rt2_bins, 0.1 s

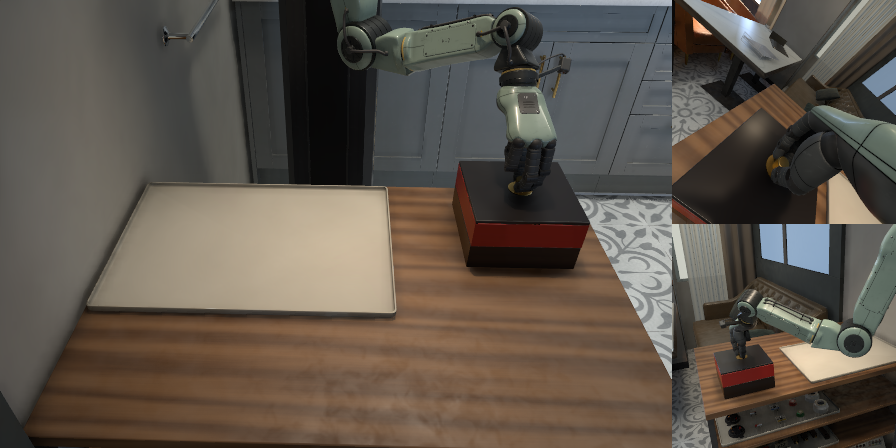R 442 446 131, 6 -1 -100, 98 21 5, 12, tips 19 38 149, 31 68 150, 8 69 150, -13 52 68. Camera 1348 238 707, -78 -12 -62, -15 99 0

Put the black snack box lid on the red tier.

0 128 128 127 128 128 128 243 126 107 135 129 136 131 129 138 133 128 128 128
